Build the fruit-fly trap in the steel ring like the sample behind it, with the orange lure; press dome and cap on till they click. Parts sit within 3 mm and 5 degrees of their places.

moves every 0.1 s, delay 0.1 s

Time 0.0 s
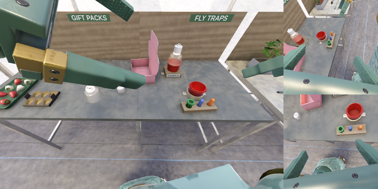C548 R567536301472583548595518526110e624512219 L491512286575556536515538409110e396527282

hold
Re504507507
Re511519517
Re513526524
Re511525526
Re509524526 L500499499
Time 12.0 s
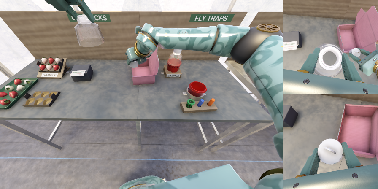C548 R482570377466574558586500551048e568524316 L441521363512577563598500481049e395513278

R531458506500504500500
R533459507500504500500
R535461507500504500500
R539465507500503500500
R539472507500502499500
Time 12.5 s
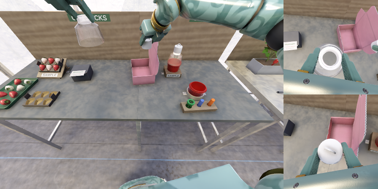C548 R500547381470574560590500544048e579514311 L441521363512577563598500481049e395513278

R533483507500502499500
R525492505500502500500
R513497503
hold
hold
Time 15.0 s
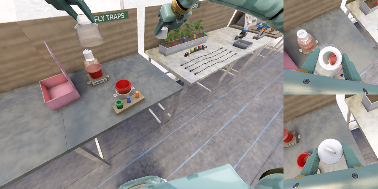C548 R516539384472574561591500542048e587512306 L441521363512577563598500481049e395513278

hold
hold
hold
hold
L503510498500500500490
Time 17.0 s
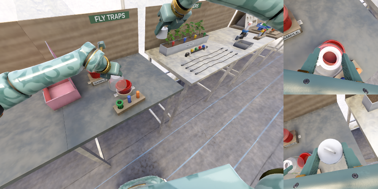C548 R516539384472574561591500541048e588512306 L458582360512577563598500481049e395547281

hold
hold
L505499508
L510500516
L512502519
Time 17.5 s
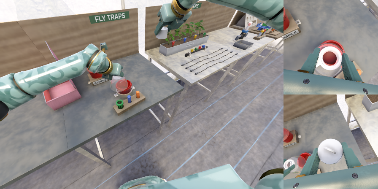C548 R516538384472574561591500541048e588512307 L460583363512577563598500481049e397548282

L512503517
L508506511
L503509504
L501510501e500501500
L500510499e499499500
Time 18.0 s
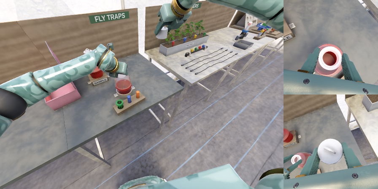C548 R516538384472574561591500541048e588512306 L464588369512577563598500481049e405549286

Le499500499
L500502499
hold
hold
L500505500499500500500
L500508501498500500500
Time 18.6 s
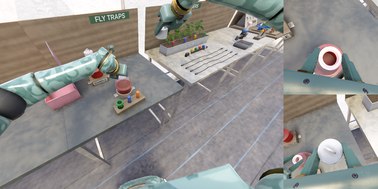C548 R516539384472574561591500541048e588512307 L464589370512577563598500481049e404549286

L500511501
L500514502498500500500
hold
hold
L500508501
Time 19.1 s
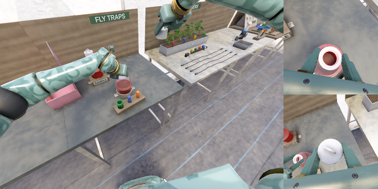C548 R516539384472574561591500541048e588512307 L464589371513577563598500481049e405550287

L499503499499500500500
L499498499
L500494499500500500500
hold
L500496498
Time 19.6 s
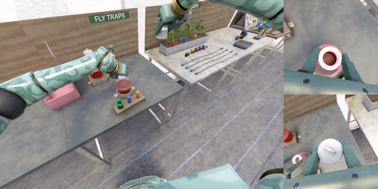C548 R516539384472574561591500541048e588512306 L464588369513577563598500481049e404549285

hold
hold
L500503499
L500505499500500500523
L500503500
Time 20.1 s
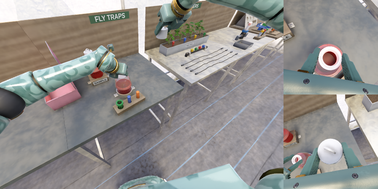C548 R516539384472574561591500541048e588512307 L464589369513577563598500481051e404549286

hold
hold
L500500499
hold
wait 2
L499491491
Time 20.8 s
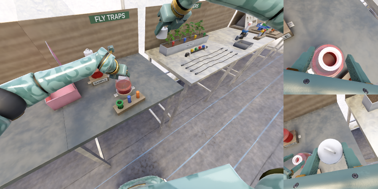C548 R516539384472574561591500541048e588512306 L464589369513577563598500481072e404549286

L497484479
L496490466500501500500
L498502455499502500490
L499513450499502500500
L500520449499502500500
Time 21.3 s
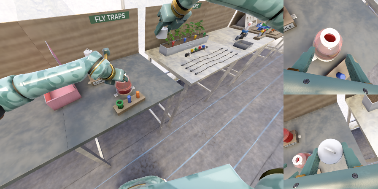C548 R516539384472574561591500542048e588512307 L463587350514577563598500479062e393548280

L501522451498502500500
L501520453
L500517461499502500500e489501491
L500512473e493488497
L500507486e497489500
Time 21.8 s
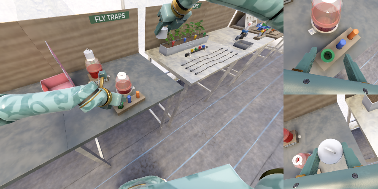C548 R516539384472574561591500541048e588512307 L463597328516577562597500476062e386550274

hold
hold
hold
L500504505500500500491
L500510511
L500514513
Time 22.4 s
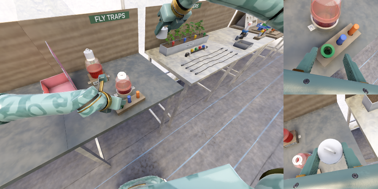C548 R516538384472574561591500541048e588512307 L463599329516578561597500476053e386550274

L500514512e505505503
L500513507e504500503
L500511503500500500500e503498502
L500507500e501498501
hold
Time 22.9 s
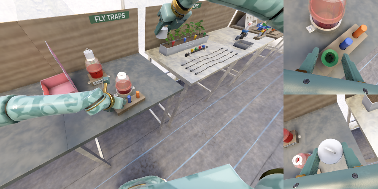C548 R516539384472574561591500541048e588512306 L463606334515578561597500476053e388551275

hold
L499499500500500500482
hold
hold
hold
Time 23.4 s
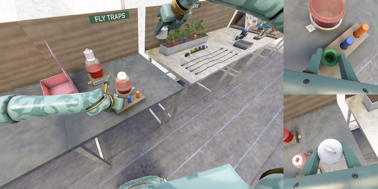C548 R516539384472574561591500541048e588512307 L463607334515578561597500476038e388551275

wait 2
L501489499500500500505
L501477500
L500470502
L500467505
L500462513500499501500
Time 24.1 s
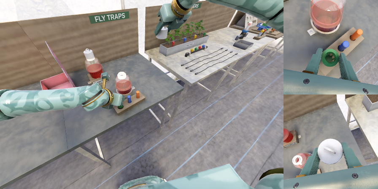C548 R516539384472574561591500541048e588512307 L463598334516578561597500476038e387546276

L501458520
L501456522500499500500
L501456525500498500500
L501461531
L501469536501498500500
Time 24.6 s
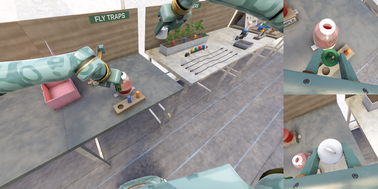C548 R516539384472574561591500541048e588512307 L463576345514578561597500478038e391533279

L501481541
L501492543501499500500
L501501535501499500500
L500505524
L500504511501499500500
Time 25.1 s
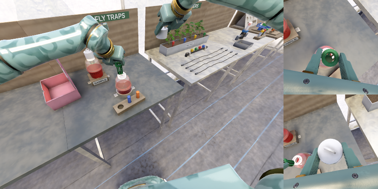C548 R516539384472574561591500541048e588512306 L464567367513578561598500480038e403531286

hold
hold
hold
hold
hold
L500506500
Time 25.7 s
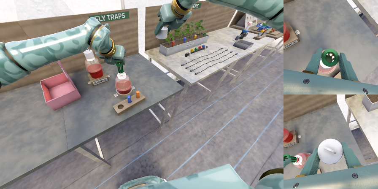C548 R516539384472574561591500541048e588512306 L464568369512578562598500481038e404531286

L500512500
L501516500
L500517500
L500520499
L500523498
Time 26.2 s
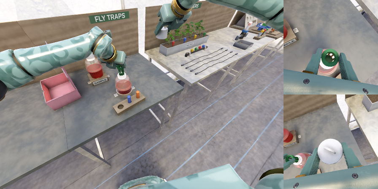C548 R516539384472574561591500541048e588512306 L464576369512578562598500481038e404537286

L500519499
L500513499
L500506499
hold
hold
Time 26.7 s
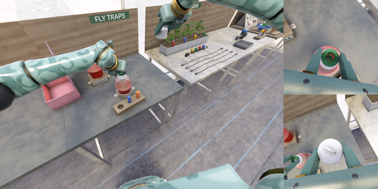C548 R516539384472574561591500541048e588512307 L464584369512578562598500481038e404540286

hold
L500501499500500500516
hold
hold
hold
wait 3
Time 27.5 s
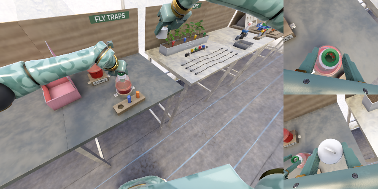C548 R516539384472574561591500541048e588512307 L464584369512578562598500481054e404541286

L501492493
L503485485500501500490
L513487477500503500500
L525495472500505500500
L531508473500506500500e505500502
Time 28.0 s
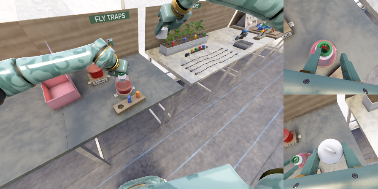C548 R516539384472574561591500541048e588512307 L470580360515577562597500477044e402537286

L532520475501507500500
L528526478501508499500
L524528480501507499500
L519523485500506500500
L513515490500504500500
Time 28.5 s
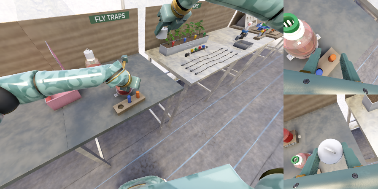C548 R516539384472574561591500541048e588512307 L484593349523576560593500464044e406545287

L506508494
hold
hold
hold
L501506504500500500489
L502513508
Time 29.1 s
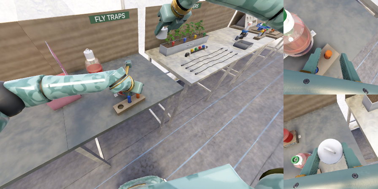C548 R516539384472574561591500541048e588512307 L486595348524576560593500463044e407547287

L503516509
L503516508
L502515504
L501512501
L500506500
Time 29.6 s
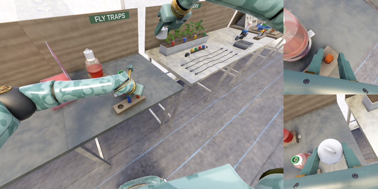C548 R516539384472574561591500541048e588512307 L487603352524576560593500463033e410552287

hold
hold
L500500499500500500482
hold
hold
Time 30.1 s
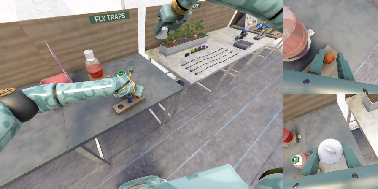C548 R516539384472574561591500541048e588512307 L487605352524576560593500463018e410553287

hold
hold
L500499500500500500496
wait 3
L500489499500500500505
L499478499
L498472501
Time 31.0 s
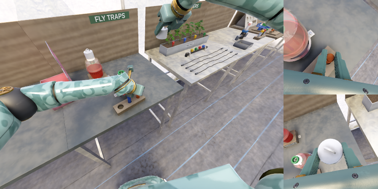C548 R516539384472574561591500541048e588512306 L487602352524576560593500463018e410552287

L497467502500499500500
L493462505500498500500
L488458508500496500500
L486456510500495500500
L485455512500495500500
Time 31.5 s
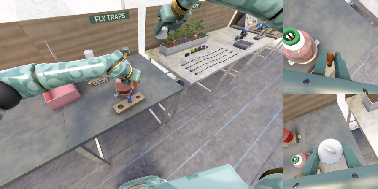C548 R516539384472574561591500541048e588512307 L482579355521576561595500468018e407538288

L481458514500495500500
L477462517501494500500
L472473521501494500500
L470486523500494501500
L474498519500496501500
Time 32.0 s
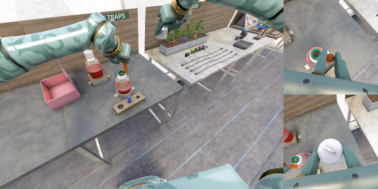C548 R516539384472574561591500541048e588512307 L469562366514576563598500478018e405528287

L482504513501497500500
L491504506
hold
L500499499
hold
L500501499
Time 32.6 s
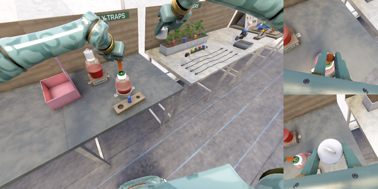C548 R516539384472574561591500541048e588512307 L464564369513576564598500481018e403530286

L500506499
L501512499
L501516499
L500519499
L500523499
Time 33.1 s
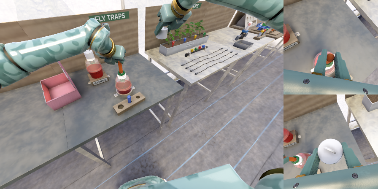C548 R516539384472574561591500541048e588512307 L464569369513576564598500481018e403532286

L500525499
L500521499
L500514499
L500507499
hold
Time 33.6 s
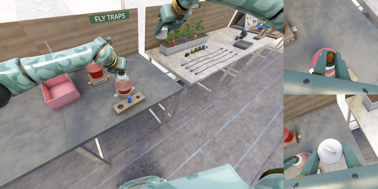C548 R516539384472574561591500541048e588512307 L464581369512576564598500481018e403540286

hold
L500499500499500500517
hold
hold
hold
hold
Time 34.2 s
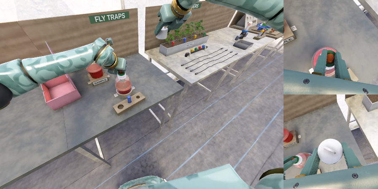C548 R516539384472574561591500541048e588512307 L464581369512577563598500481018e403539286

hold
L500500499
hold
hold
hold
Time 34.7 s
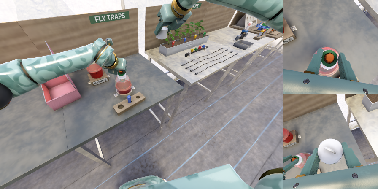C548 R516539384472574561591500541048e588512307 L464581369512576563598500481035e403539286

R493506497500499500490 L497492492
R485513495500498500500 L492485482501500500540e484487493
R476520493500496500500 L481487473500499500540
R471526492500496500500 L470494467499497500540
R468529491500495500500 L465499465499496500537
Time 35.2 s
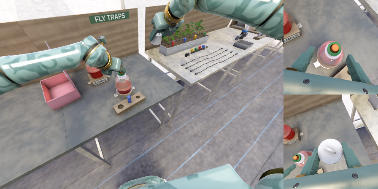C548 R508546382470574560589500545048e585514308 L458576360512576564598500482083e396536283

R467529491500495500500 L463502465500496500500
R467530490500495500500 L462504464500496500500
R467530490500495500500 L461504463499496500500
R468528491500495500500 L463503465499496500500
R471527492500495501500 L465503467499496500500
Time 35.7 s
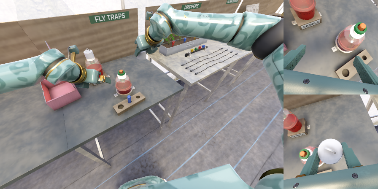C548 R490563377465575556585500553048e576521314 L438577341507576565599500490110e376536266

R478521493501496501500 L472503474499496500500
R485513495 L481502482
R493506497500499500500 L491501490
L497500496
R501500500
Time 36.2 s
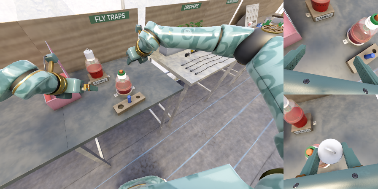C548 R481571374462574555582500557048e569527317 L427579331504576564600500494110e367537252

hold
hold
hold
R489500496
R477500492
R470500490
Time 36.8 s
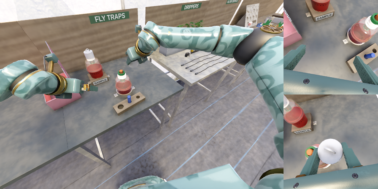C548 R477571373462574555582500557048e565527317 L427579330504577564600500494110e366536252

R468501490
R473503491
R480506493e482500501
R489510496
R497513498
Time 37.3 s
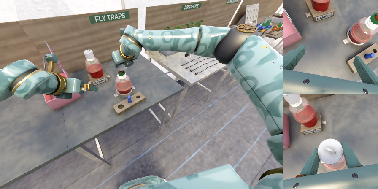C548 R463574369462574555582500557048e554527318 L427579330504577564600500494110e366536252

R500516499
R501517499
R500515499
R500513499
R500508500
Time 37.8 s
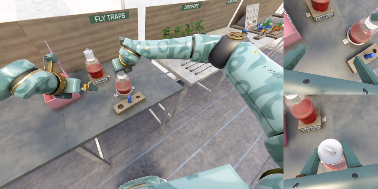C548 R463582369462574555582500557048e554531319 L427579330504577564600500494110e366536252

hold
L500500500
hold
hold
R500505500499500499500
R500508501
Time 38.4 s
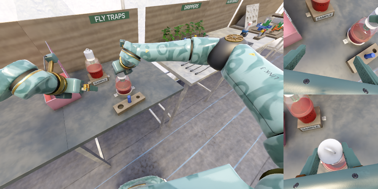C548 R463583369462574555582500557048e553532319 L427579331504576564600500494110e366536253

R499511502498500499500
R499513503
R499513503
R499512502
R500507502
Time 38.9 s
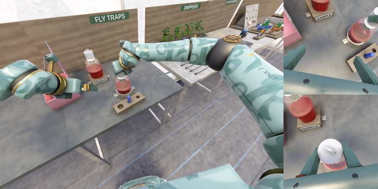C548 R463584370462575554582500557048e552533320 L427579331504576564600500494110e366537253

R500502501500500500500
R501498500
R501494500
R500493500
hold
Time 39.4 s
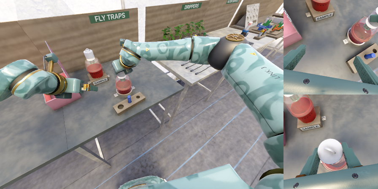C548 R463582369462575554582500557048e554532319 L427579330504577564600500494110e366536252

hold
hold
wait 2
R501502499
R501505499500500500522
hold
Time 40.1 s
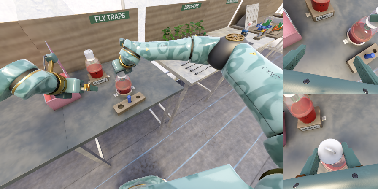C548 R463583369462575554582500557048e554532319 L427579330504577564600500494110e366536252

R500500499
hold
hold
R500500500
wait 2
R504493494
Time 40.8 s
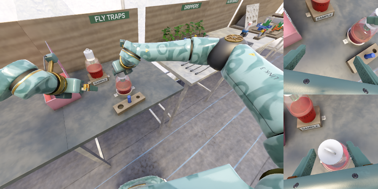C548 R463584369462575554582500557070e554533319 L427579330504577564600500494110e366536252

R509485489
R515478485
R522474483500500500540
R529474485
R535477490e536483491
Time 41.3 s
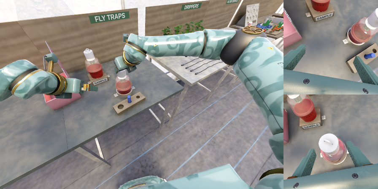C548 R471573362462574555582500557091e565525317 L427579330504577564600500494110e366536252

R537482494
R536486497
R528490499
R520493500
R510497500
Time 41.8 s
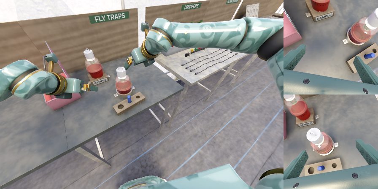C548 R489565360461574555582500557110e581521312 L427579330504577564600500494110e366536252

R503499500
hold
hold
hold
hold
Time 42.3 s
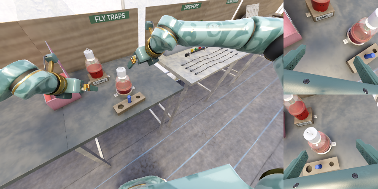C548 R490565361462575554582500557110e582521312 L427579330504577564600500494110e366536252

hold
hold
hold
hold
hold
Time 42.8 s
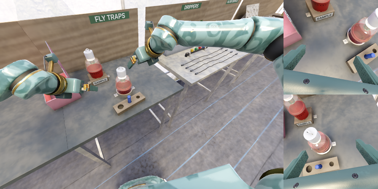C548 R490565361462575554582500557110e582521312 L427579330504577564600500494110e366536252

done
